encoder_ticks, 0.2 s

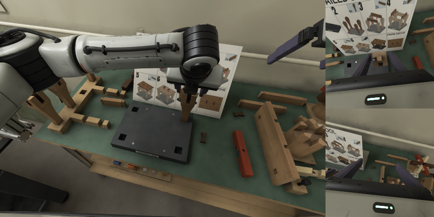R joints 69 69 -43 118 -112 95 47, 513 -361 311, 57 -7 -82, -13 -99 0, 128. L joints 86 5 -86 95 57 -87 -102, 507 -79 193, 49 -10 -86, -21 -98 0, 66. Torso joints 371. Base. Head 2 52. Camera 145 2 553, 62 2 -79, 3 -100 0
2834,2830,1555,3389,774,3127,2583,128,3032,2102,1070,3128,2700,1053,883,66,371,0,0,2048,2070,2638

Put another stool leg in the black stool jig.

2842,2825,1557,3385,778,3136,2581,128,3100,2119,1109,3139,2771,1010,880,72,366,0,0,2048,2070,2638
